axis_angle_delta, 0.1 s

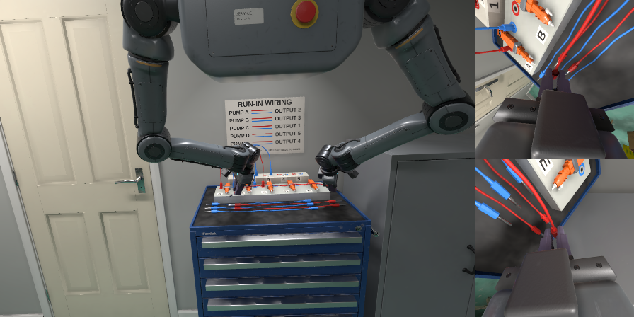R 425 -317 88, 54 -33 -78, 69 -36 63, 12. L 429 92 88, 42 26 -87, -81 -34 -49, 13. Base. Camera -547 59 463, 97 2 -23, 1 -100 -5

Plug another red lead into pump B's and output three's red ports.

right position: 2.2 1.1 1.2; rotation: 0.83 -0.51 -0.23 14.6; gripper: 0.0
left position: 2.0 0.0 1.2; rotation: -0.62 -0.63 0.47 14.4; gripper: 0.0
base: 0.0 0.0 0.0
